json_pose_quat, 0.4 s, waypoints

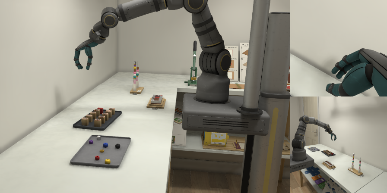R 568 107 1006, 0 0 -100, 97 -26 0, 20, tips 13 23 105, 20 55 105, 6 56 105. Base. Camera 182 1262 1174, 12 -97 -23, -99 -13 3
{"arm": {"position": [0.568, 0.107, 1.006], "rotation": [0.002, -0.794, -0.608, -0.001], "gripper": 0.020, "thumb": [0.013, 0.023, 0.105], "index": [0.020, 0.055, 0.105], "middle": [0.006, 0.056, 0.105]}, "base": [0.000, 0.000, 0.000]}

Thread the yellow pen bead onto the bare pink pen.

{"arm": {"position": [0.505, 0.259, 1.006], "rotation": [0.003, -0.779, -0.628, -0.002], "thumb": [0.013, 0.023, 0.104], "index": [0.020, 0.056, 0.105]}}
